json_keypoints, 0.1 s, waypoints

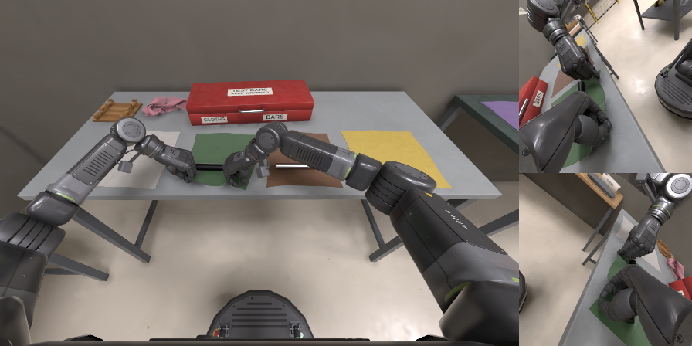R 470 74 874, 0 0 -100, 6 100 0, 0, tips 15 39 123, 17 55 124, 7 43 69, -10 41 61, -21 40 56. L 485 247 873, 0 0 -100, -4 100 0, 0, tips 8 -47 120, 18 -47 122, 7 -44 68, -10 -41 63, -22 -41 55. Base. Head 0 49. Camera 84 2 1396, 64 0 -77, 0 -100 0
{"right": {"points": [470.5, 73.8, 993.8, 469.7, 64.3, 873.7, 470.9, 84.2, 873.8], "thumb": [15.3, 39.1, 122.9], "index": [17.0, 55.2, 124.2], "middle": [6.8, 43.1, 69.0], "ring": [-10.1, 41.4, 61.0], "little": [-21.4, 39.8, 56.4]}, "left": {"points": [485.0, 246.4, 993.0, 484.5, 256.6, 873.0, 485.3, 236.6, 873.0], "thumb": [7.8, -46.9, 120.2], "index": [17.7, -47.4, 121.5], "middle": [6.5, -44.5, 68.2], "ring": [-9.8, -40.9, 62.7], "little": [-21.8, -40.5, 54.6]}, "base": [0.0, 0.0, 0.000], "head": [0.000, 0.849]}

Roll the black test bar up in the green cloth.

{"right": {"points": [470.5, 68.0, 991.8, 469.3, 51.9, 871.7, 471.3, 84.6, 871.8], "thumb": [15.3, 25.1, 124.9], "index": [15.0, 66.2, 126.2], "middle": [6.8, 43.1, 71.0], "ring": [-10.1, 41.2, 62.2], "little": [-21.4, 38.8, 59.4]}, "left": {"points": [485.1, 250.4, 993.0, 484.4, 265.0, 873.1, 485.4, 236.2, 873.0], "thumb": [14.8, -28.9, 124.2], "index": [15.7, -64.4, 125.5], "middle": [6.5, -44.0, 70.3], "ring": [-9.9, -40.8, 64.1], "little": [-22.1, -40.4, 56.7]}, "base": [-0.4, -0.3, 0.000]}
